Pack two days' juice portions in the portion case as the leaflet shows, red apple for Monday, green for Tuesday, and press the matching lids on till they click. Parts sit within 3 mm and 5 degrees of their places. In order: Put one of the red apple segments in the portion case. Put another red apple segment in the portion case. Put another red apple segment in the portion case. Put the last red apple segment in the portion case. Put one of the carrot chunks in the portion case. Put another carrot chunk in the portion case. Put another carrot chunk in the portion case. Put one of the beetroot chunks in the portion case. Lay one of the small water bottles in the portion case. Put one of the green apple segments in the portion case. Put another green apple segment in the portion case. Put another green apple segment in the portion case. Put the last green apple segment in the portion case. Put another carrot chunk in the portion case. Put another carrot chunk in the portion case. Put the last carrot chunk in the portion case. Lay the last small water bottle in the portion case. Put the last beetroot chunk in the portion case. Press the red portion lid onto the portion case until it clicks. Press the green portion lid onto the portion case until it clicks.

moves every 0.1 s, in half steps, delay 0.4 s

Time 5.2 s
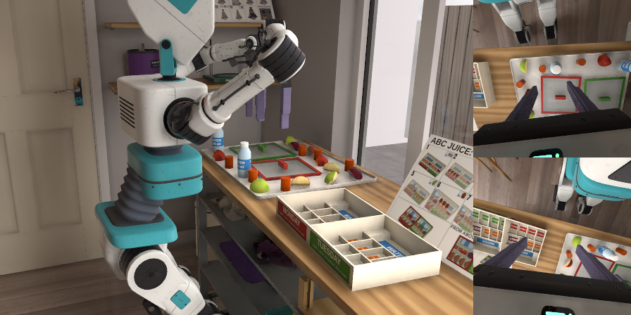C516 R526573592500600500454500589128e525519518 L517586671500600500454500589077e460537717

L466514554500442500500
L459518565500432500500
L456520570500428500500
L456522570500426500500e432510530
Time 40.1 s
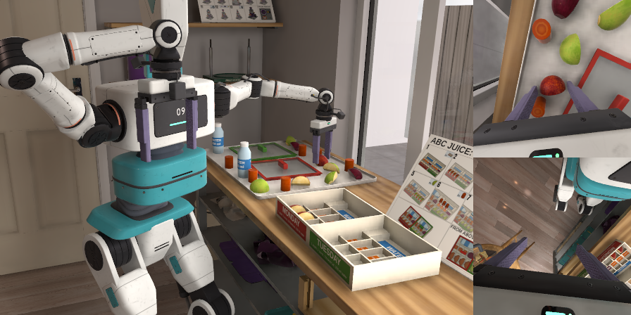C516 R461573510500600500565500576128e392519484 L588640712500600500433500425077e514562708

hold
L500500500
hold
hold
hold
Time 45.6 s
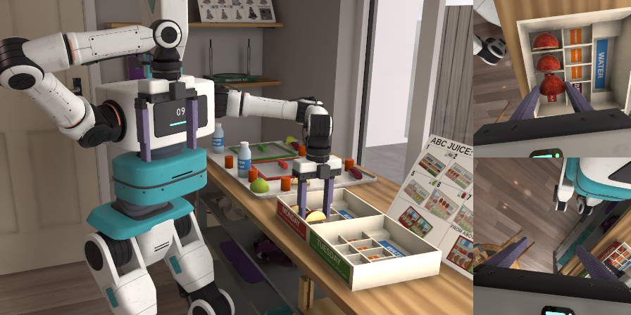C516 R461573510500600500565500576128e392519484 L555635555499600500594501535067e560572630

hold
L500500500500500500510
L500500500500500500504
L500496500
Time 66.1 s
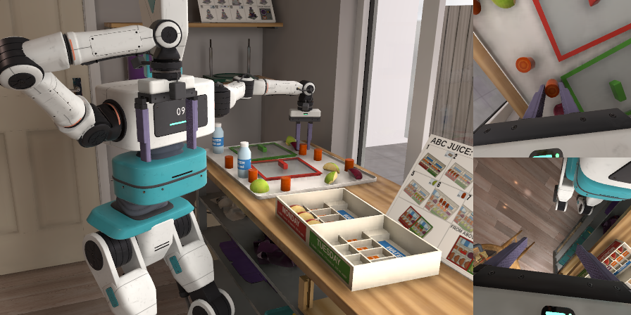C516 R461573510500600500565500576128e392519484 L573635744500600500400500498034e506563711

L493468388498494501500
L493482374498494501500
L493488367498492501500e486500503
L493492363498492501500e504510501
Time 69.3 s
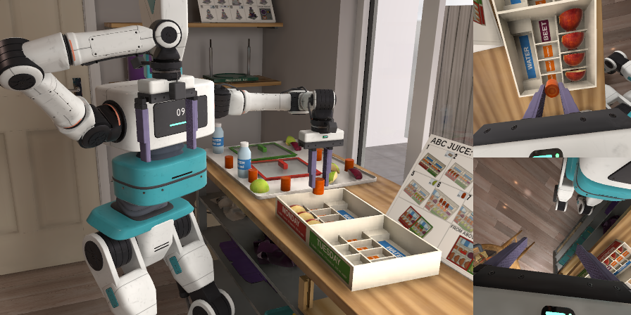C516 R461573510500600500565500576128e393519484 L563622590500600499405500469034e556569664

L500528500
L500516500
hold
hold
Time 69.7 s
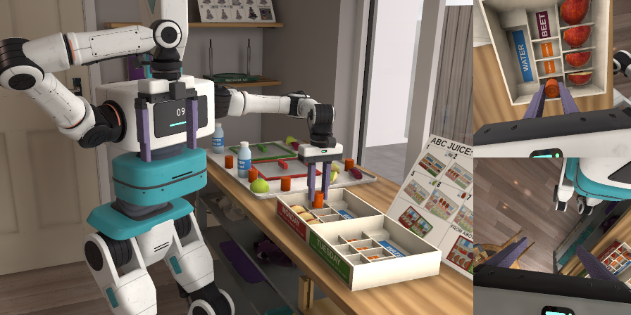C516 R461573510500600500565500576128e392519484 L563633590500600499405499469034e555573665

hold
L500500500500500500512
hold
hold
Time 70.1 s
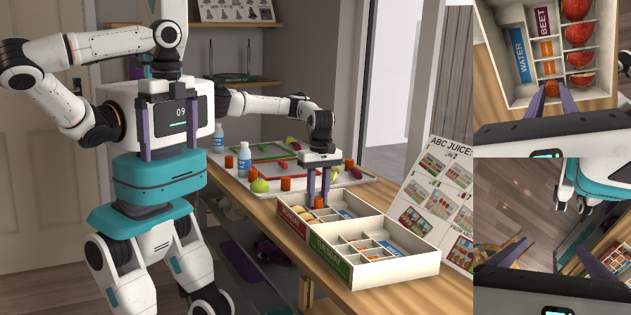C516 R461573510500600500566500576128e392519484 L563637590500600499405500469034e555574665

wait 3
L500490500
L500478500
L500460500
L500446500
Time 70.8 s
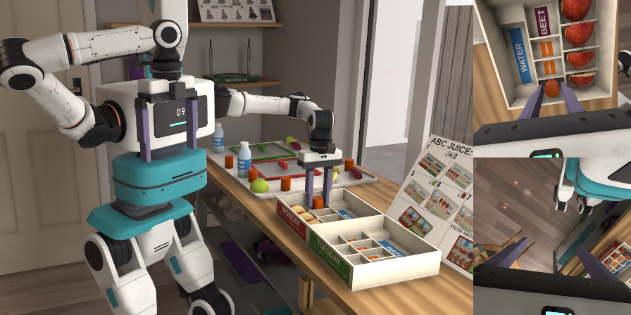C516 R461573510500600500565500576128e393519484 L563637590500600499405500469046e555574665

L499452504
L501466510
L507478532
L509482558
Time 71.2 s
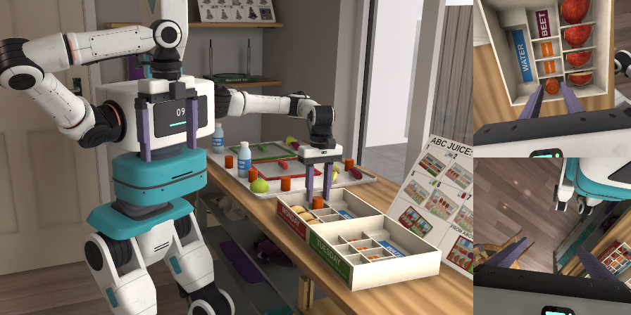C516 R461573510500600500565500576128e393519484 L563634590500600499405500469046e555573665

L513484588
L517486612503502501500
L522488626
L521490630
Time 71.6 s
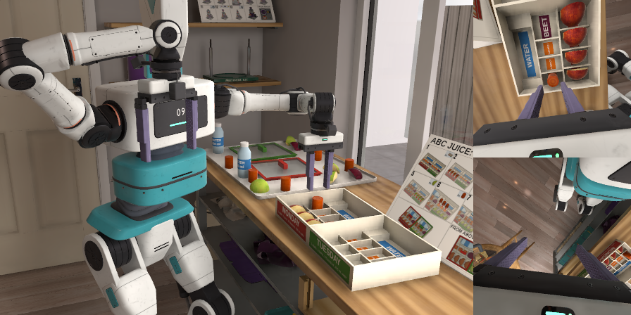C516 R461573510500600500565500576128e393519484 L564624594500600499405500469046e554570667

L521490630
L521492628
L521496630502502499500
L521498630e426482544
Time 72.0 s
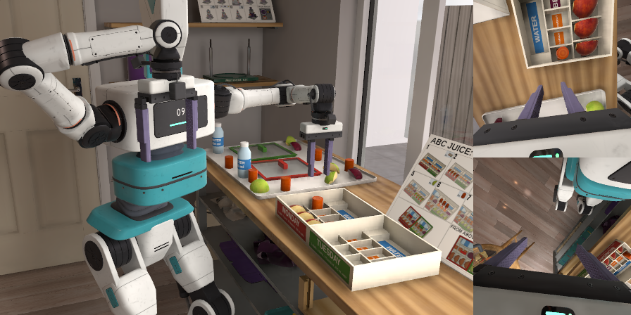C516 R461573510500600500565500576128e392519484 L568621617500600500405500469046e543565687

L521498630e434492535
L523500629
L523504629502502499500
L521506630
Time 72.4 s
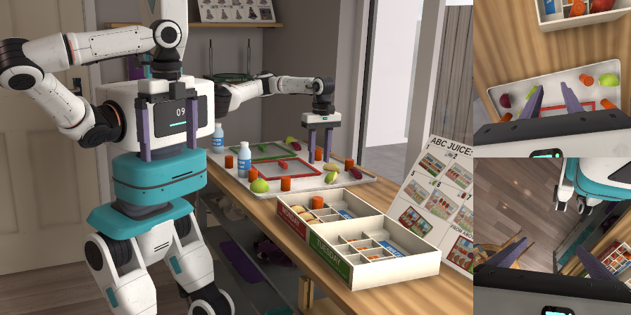C516 R461573510500600500566500576128e392519484 L573619646500600500405500470046e524559702

L521506630e477498508
L521508630e489502504
L521512628502502499500e498502501
L522514626e511502496
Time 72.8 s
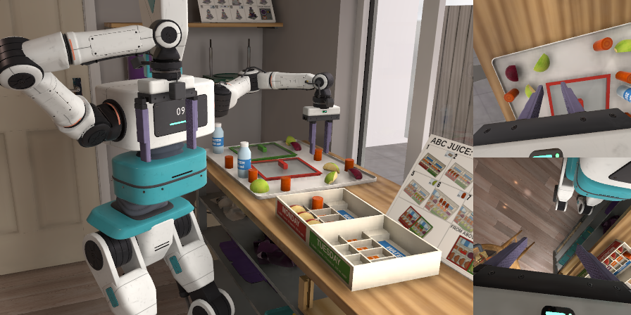C516 R461573510500600500565500576128e392519483 L578619675500600499404500471046e511556709

L522518613e521508493
L518524597
L514524567
L509522537
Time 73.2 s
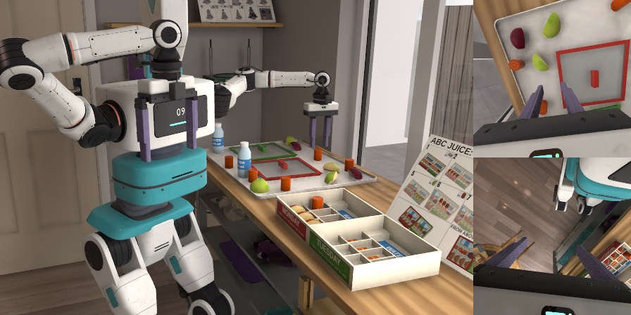C516 R461573510500600500566500576128e392519484 L583621704500600499404500471046e508556710

L505514515
L504506501502502499500
hold
hold
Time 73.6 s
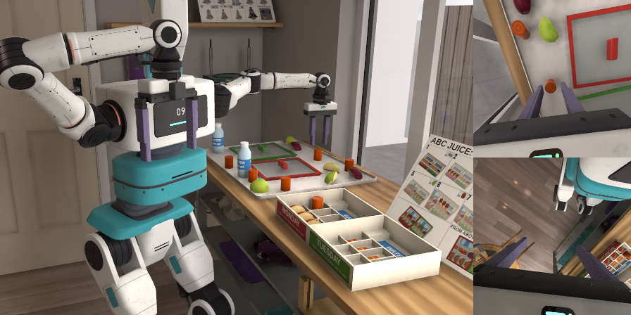C516 R461573510500600500565500576128e392519484 L586626725500600499404500471046e513558708

L500500500
hold
L500502500
L500508500
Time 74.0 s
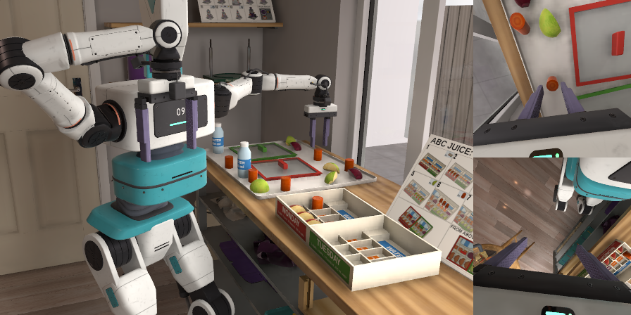C516 R461573510500600500565500576128e392519484 L587628727500600500404500472046e514558708

L500516500500498500500
L500526500
L500532500
L500530500
L500524500
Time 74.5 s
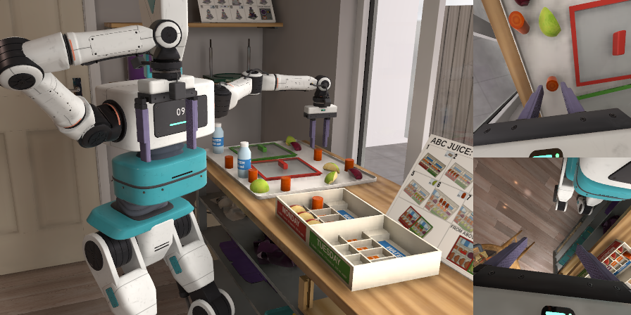C516 R461573510500600500565500576128e393519484 L587629727500600500404500472046e514558708

L500516500
L500508500
L500504500
hold
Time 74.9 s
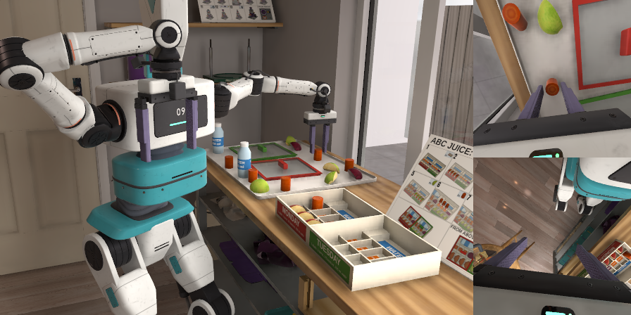C516 R461573510500600500565500576128e393519484 L587636727500600500404500471046e515559707

hold
hold
L501500502500500500485
hold
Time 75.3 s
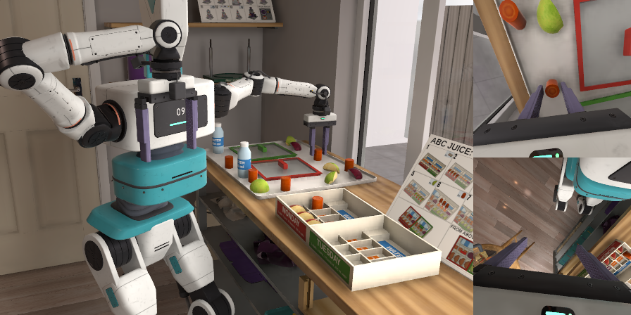C516 R461573510500600500565500576128e392519484 L587638727500600500404500471046e515559707

L500500500
hold
hold
hold
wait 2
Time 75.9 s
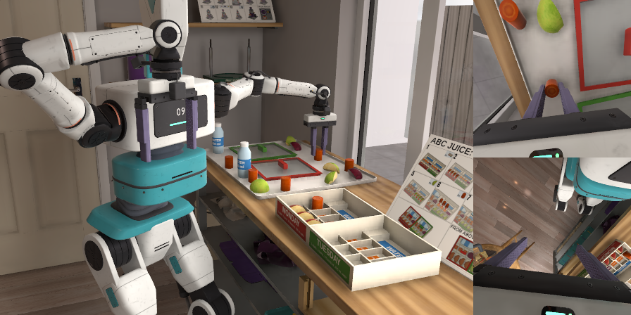C516 R461573510500600500565500576128e392519484 L587638727500600500404500471034e515559707

L500492500
L500482500
L497472499
L494466496
L482474483e474498511
L469488471
L460498463
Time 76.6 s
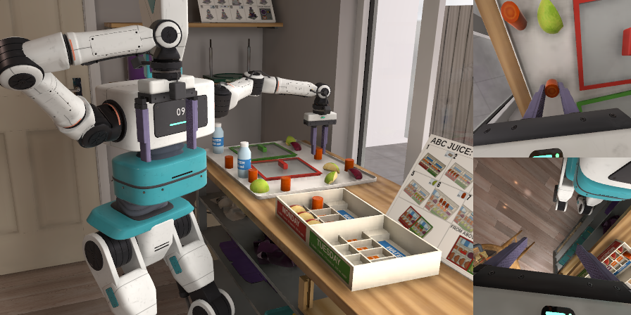C516 R461573510500600500565500576128e393519484 L587636727500600500404500471034e515559707

L455502462
L467502471
L482502483
hold
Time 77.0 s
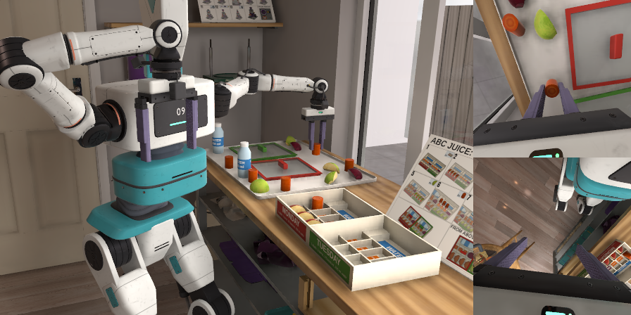C516 R461573510500600500565500576128e393519484 L583630724500600501404500471034e509558710

hold
L500500500
hold
B500500501
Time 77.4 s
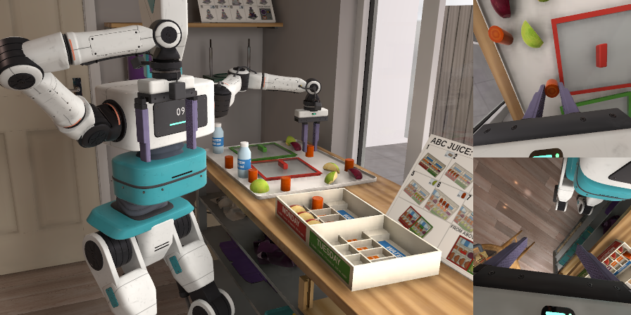C516 R461573510500600500565500576128e393519484 L576631717500600501404501471034e501556712

B500500511
B501500528
L497500503 B501500541
R503500501 B501500543
B501500533
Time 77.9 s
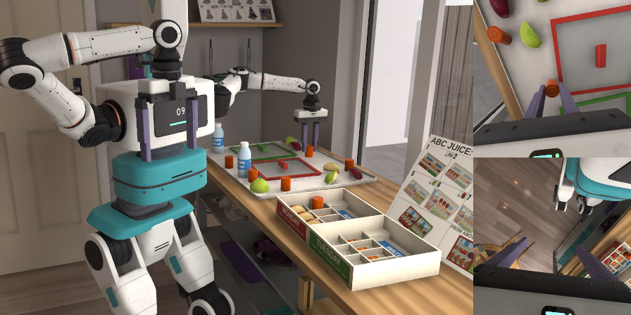C516 R462573510500600500565500576128e393519483 L575631717500600500404500471034e501556712

B500500515
R497500499 L503500497
R497500499
hold
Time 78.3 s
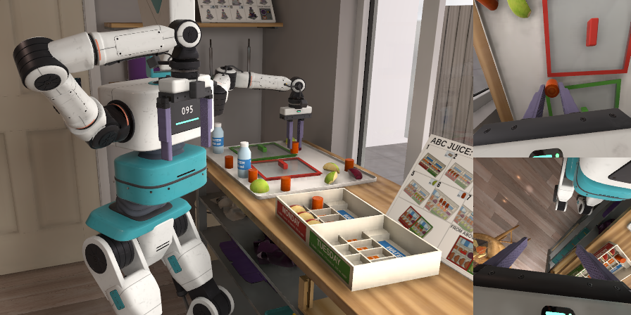C516 R471573514500600500557500582128e406519480 L562631732500600500408500461034e488556718

hold
hold
L500488494
L500474483
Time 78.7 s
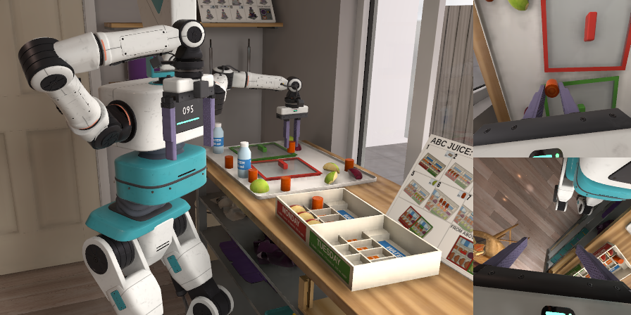C516 R473573515500600500555500584128e409519479 L559631735500600500409500459034e485556720

L502450457
L505432428500502500500
L506438399e504492499
L507456379498502501500
L509474372498502501500
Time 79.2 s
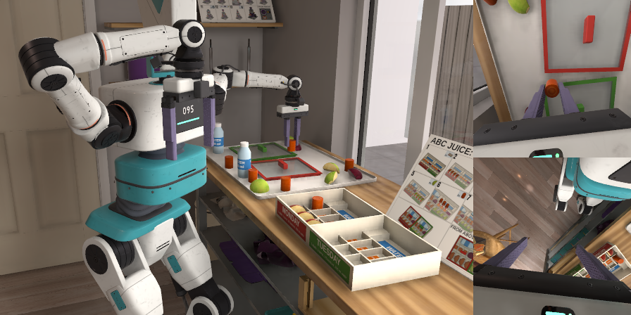C516 R473573515500600500555500584128e409519479 L559628733500600500409500459034e485555719

L508486368498502501500
L507492366498504501500e549510494
L509494366e563518491
L510496368498502501500
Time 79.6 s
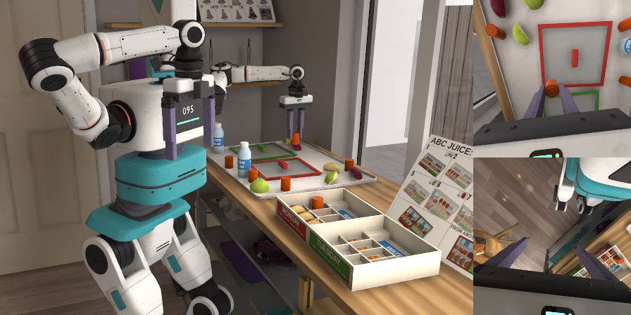C516 R473573515500600500555500584128e409519479 L560616716500600501408501460034e485553719

L510498368498502501500
L508498368498502501500
L508498368498502501500
L508502368498502501500
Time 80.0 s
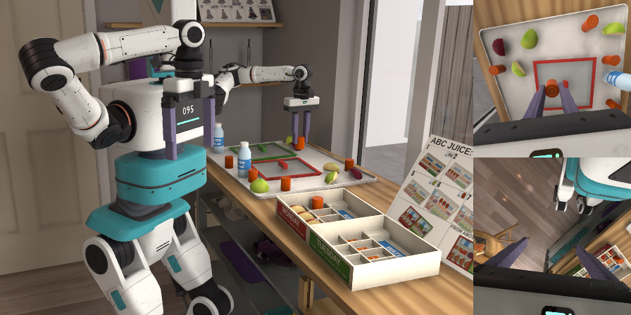C516 R473573515500600500555500584128e409519479 L561613683500600501407500462034e496554718

L510504368497504499500
L508504368
L508504368498502501500
L510506368500502500500
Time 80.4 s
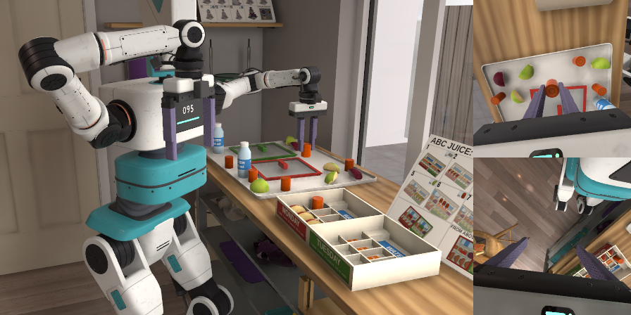C516 R473573515500600500555500584128e409518479 L563612654500600501407500464034e516559710

L507510366500504500500e571512391
L507510366e557490394
L508512370497502499500e545484391
L507518384497502499500e531492405
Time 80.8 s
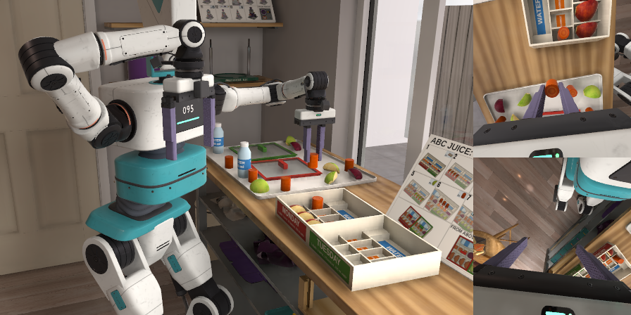C516 R473573515500600500555500584128e409518479 L564613628500600500406500466034e538568691

L506522401497504499500
L506522430
L503520461
L501514485
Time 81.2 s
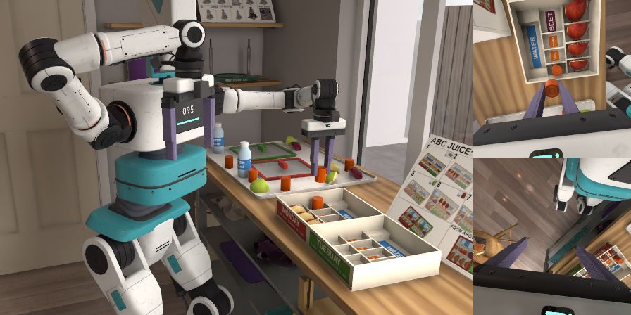C516 R473573515500600500555500584128e409519479 L566616595499600501405500467034e552568666

L501506496
hold
hold
L503512501
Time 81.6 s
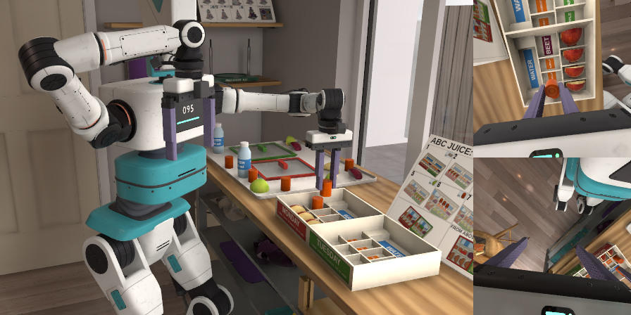C516 R473573514500600500555500584128e409518479 L567620580500600501405500469034e555569651

L502528499
L502546499
L500556500
L500554500
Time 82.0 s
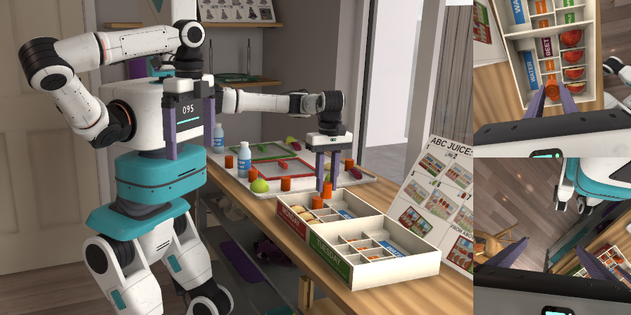C516 R473573515500600500555500584128e409518479 L567621578500600500405500469034e555570651

L498546501
L500530500
L500516500
L500506500
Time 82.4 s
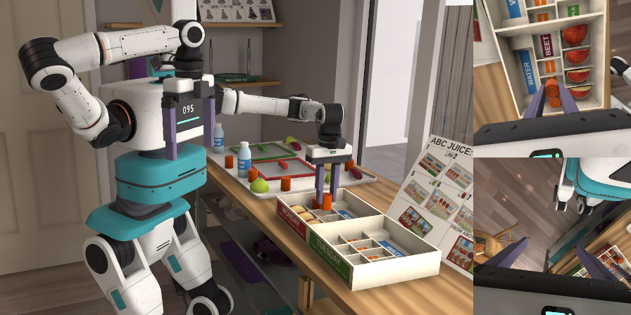C516 R473573515500600500555500584128e409518479 L567632579500600500405500469034e554573652

hold
hold
L500500500500500500512
hold
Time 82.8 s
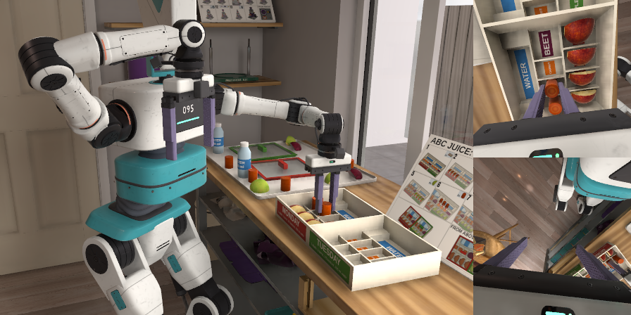C516 R473573515500600500555500584128e409518479 L567638578500600500405500469034e554576652

hold
hold
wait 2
L500490500
L500478500
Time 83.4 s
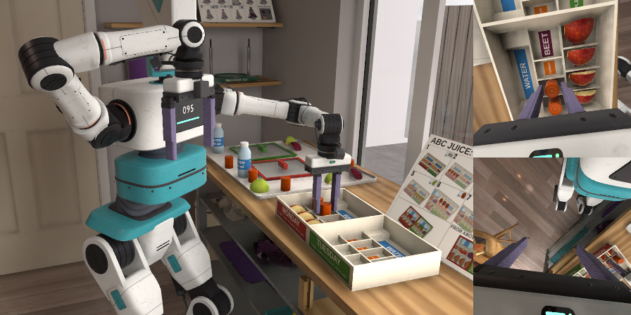C516 R473573515500600500555500584128e409518479 L567638579500600500405500469046e554577652

L500458500
L501442502
L505446513
L512460530
L525474559
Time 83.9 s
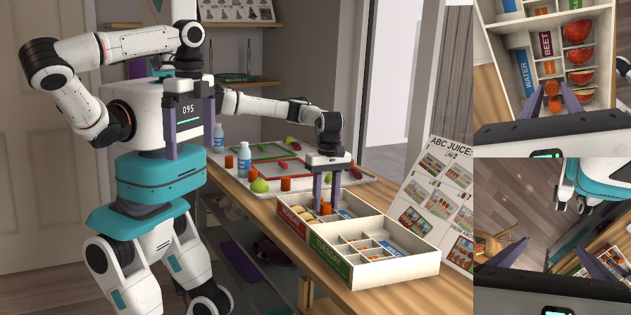C516 R473573515500600500555500584128e409518479 L567636579500600500405500469046e554576652

L534480588
L541486608
L545488620
L549490625502502499500
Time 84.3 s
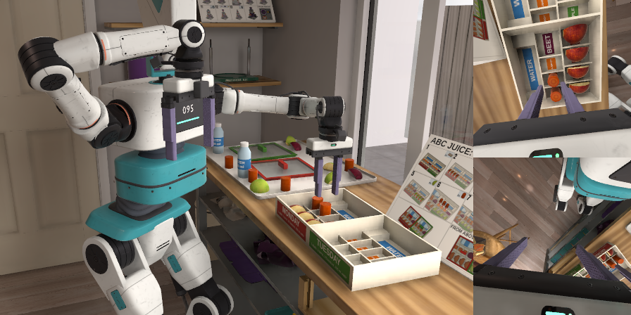C516 R473573515500600500555500584128e409518479 L569625582500600500405500469046e554571654

L549492625
L549496625
L549498625
L549500625500502500500
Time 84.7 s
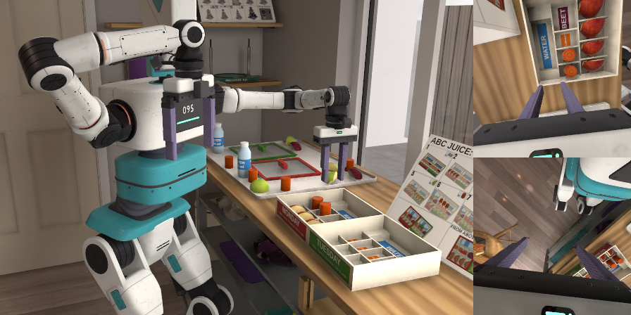C516 R473573515500600500555500584128e409518479 L578621604500600499405500469046e549569673

L549502625
L547504625
L547508625
L549510625502502499500
